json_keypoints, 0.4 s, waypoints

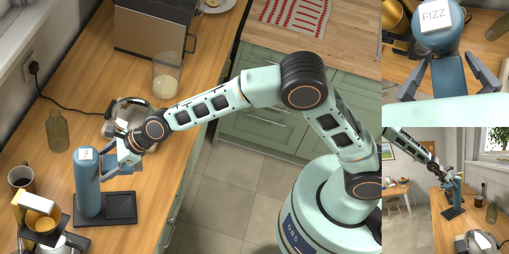R 657 -362 260, 60 -23 -77, -35 -94 0, 80. Camera 947 375 1469, -38 -49 -78, -87 47 13
{"arm": {"points": [584.7, -335.3, 352.3, 674.2, -315.8, 260.2, 639.1, -409.0, 260.2]}}

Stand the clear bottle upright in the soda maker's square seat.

{"arm": {"points": [542.4, -341.2, 400.2, 638.9, -328.3, 314.2, 599.4, -419.8, 313.8]}}
